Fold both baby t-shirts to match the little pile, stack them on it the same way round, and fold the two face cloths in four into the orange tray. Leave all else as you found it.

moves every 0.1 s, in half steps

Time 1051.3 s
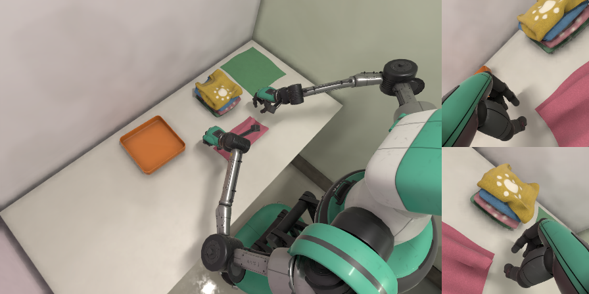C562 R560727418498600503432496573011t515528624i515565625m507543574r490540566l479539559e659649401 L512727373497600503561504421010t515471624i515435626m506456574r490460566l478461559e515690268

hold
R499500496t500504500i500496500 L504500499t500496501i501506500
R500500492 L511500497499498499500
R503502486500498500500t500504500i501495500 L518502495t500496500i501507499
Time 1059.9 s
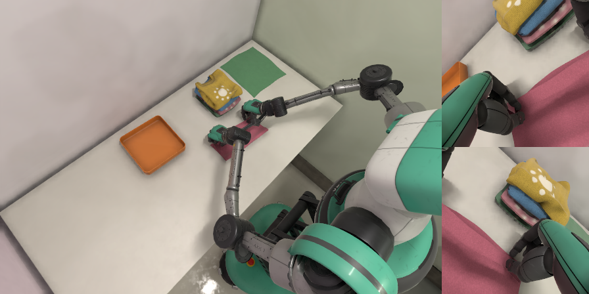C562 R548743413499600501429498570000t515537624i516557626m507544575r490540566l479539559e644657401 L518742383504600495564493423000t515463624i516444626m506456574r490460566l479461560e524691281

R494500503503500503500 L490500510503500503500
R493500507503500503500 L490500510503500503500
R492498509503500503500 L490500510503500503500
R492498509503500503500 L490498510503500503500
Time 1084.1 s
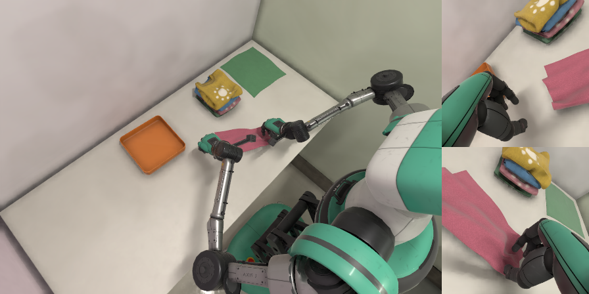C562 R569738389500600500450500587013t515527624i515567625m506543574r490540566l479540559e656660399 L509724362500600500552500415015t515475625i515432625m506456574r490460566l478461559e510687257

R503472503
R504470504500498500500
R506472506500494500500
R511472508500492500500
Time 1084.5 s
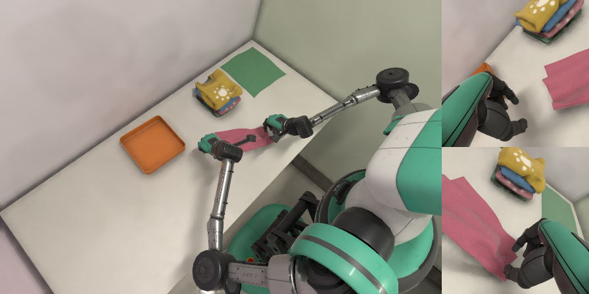C562 R570733390500600500448500585013t515527624i515567625m506543574r490540566l479540559e659657399 L509724362500600500552500415015t515475625i515432625m506456574r490460566l478461559e510687257

R514474511499492501500
R519474515499492501500
R522476518500492500500
R524478521500494500500
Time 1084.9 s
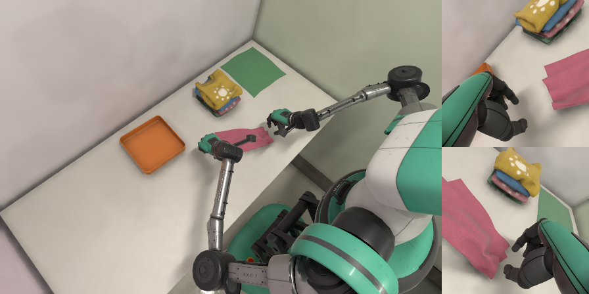C562 R574728393500600500443500582013t515527624i515567625m506543574r490540566l479540559e666653398 L509724362500600500552500415015t515475625i515432625m506456574r490460566l478461559e510687257

R524482521500494500500
R525484524500494500500
R522488521500494500500
R516490515500494500500
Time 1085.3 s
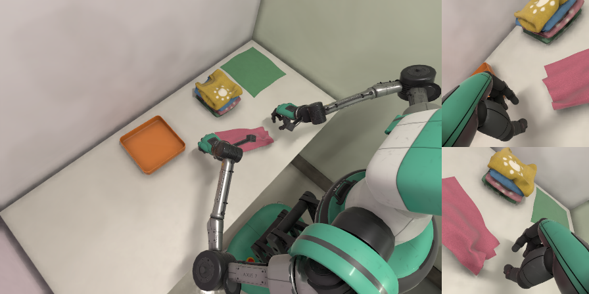C562 R578725398500600500440500580013t515527624i515567625m506543574r490540566l479540559e673649396 L509724362500600500552500415015t515475625i515432625m506456574r490460566l478461559e510687257

R510494507
R504498504
hold
R500500500
Rt500498500i500501500 Lt500499499
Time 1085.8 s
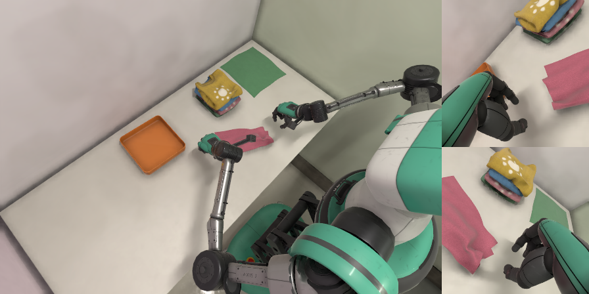C562 R579724398500600500439500579013t515527624i515567625m506543574r490540566l479540559e675648395 L509724362500600500552500415015t515475625i515432625m506456574r490460566l478461559e510687257

R500500500500496500500 L501500501t500496499i500502500l501500500
R497500503500488500500 L501502504t500499500i500500501
R493500504500480500500 L503504508499500501500t500498500i500501500
R490500507500474500500 L504504510499502501500t500501500
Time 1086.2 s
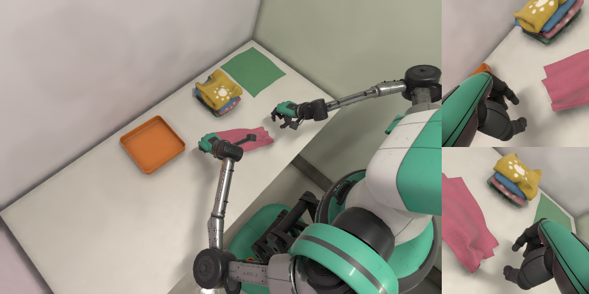C562 R578725399500600500432500573016t515525624i515568625m506543574r490540566l479540559e675648395 L509725364500600500552500415013t515472624i515433625m506456574r490460566l479461559e510687258

R489500509501470501500 L506506511
R487502507501466501500 L507506513499504499500t500501500
R486504506500464500500 L507508515
R486506506500464500500 L509508517500504500500
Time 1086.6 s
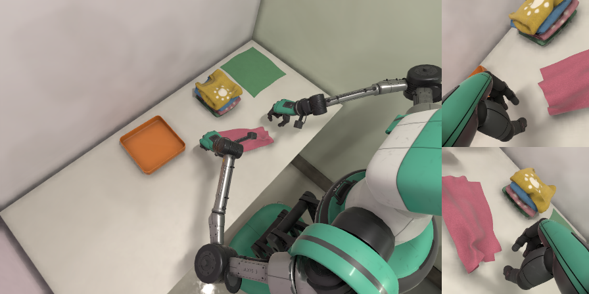C562 R575725400500600500416500554016t515525624i515568625m506543574r490540566l479540559e676647394 L510726366500600499550499413013t515473624i515433625m506456574r490460566l479461559e511687261

R485506505499464501500 L509508517500504500500
R485506505499464501500 L509508517500504500500
R483506506500462500500e489490509 L507508515
R483508506500462500500 L507510515500502500500
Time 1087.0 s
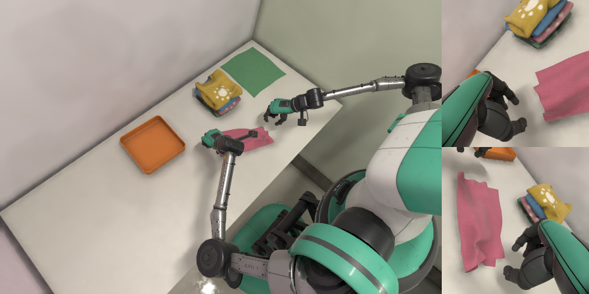C562 R572727401501600500405501530016t515525624i515568625m506543574r490540566l479540559e675647395 L512728370500600499548499412013t515473624i515433625m506456574r490460566l479461559e512688264

R483508506501464501500 L507510518500504500500
R485512505500464500500 L507510518499504501500
R483514506500464500500 L509510517499504501500
R482518505500464500500 L509510517499504499500
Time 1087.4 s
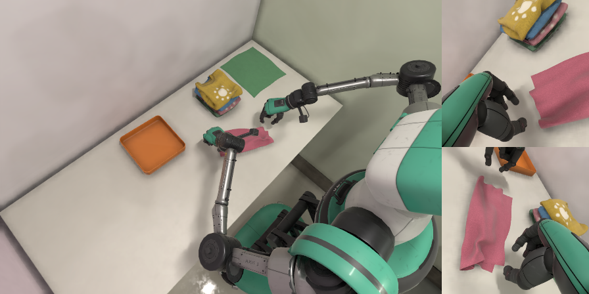C562 R569730402501600500400501505016t515525624i515568625m506543574r490540566l479540559e670646397 L514731374500600498546498411013t515473624i515433625m506456574r490460566l479461559e514688268

R480522503500464500500 L509512517
R479526502500464500500 L510512518500504500500
R480528503501466501500 L509512517500504500500
R482526502503468500500 L507510515500504500500
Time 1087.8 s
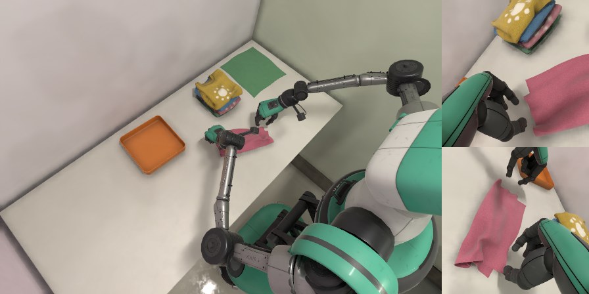C562 R565735402501600500402501481016t515525624i515568625m506543574r490540566l479540559e663649400 L515733377501600497543497410013t515473624i515433625m506456574r490460566l479461559e515688271

R486524500501474499500 L507508513
R489518500500480500500 L506506508500502500500
R494510500500488500500 L503504506
R497502500
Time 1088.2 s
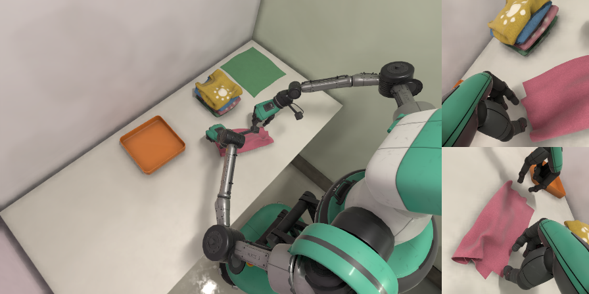C562 R562739402501600500405501468016t515525624i515568625m506543574r490540566l479540559e658652400 L516735379501600497542497409013t515473624i515433625m506456574r490460566l479461559e516689273

hold
hold
R500504497
R501510496
R500512494
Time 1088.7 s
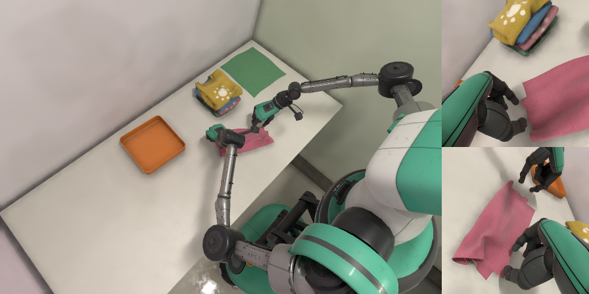C562 R562739402501600500405501468016t515525624i515568625m506543574r490540566l479540559e658652400 L516734379501600497542497409013t515473624i515433625m506456574r490460566l479461559e516689273

R500512494
R500510494
R500510494
R500510494
